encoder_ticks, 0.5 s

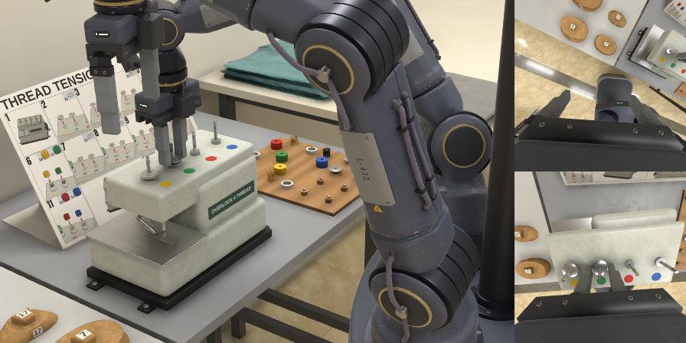R joints -21 35 -1 78 -19 75 47, 514 -96 212, 0 0 -100, -35 -94 0, 29. L joints -16 14 4 62 -21 110 14, 424 222 430, 0 0 -100, 0 -100 0, 110. Torso joints 399. Base. Camera -12 1118 808, 27 -86 -43, -96 -28 -3
1809,2446,2041,2930,1830,2906,2580,29,1865,2206,2096,2752,1808,3301,2207,110,399,0,0,2048

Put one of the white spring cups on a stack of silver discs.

1807,2443,2041,2924,1831,2916,2580,40,1865,2206,2096,2753,1808,3301,2207,110,399,0,0,2048
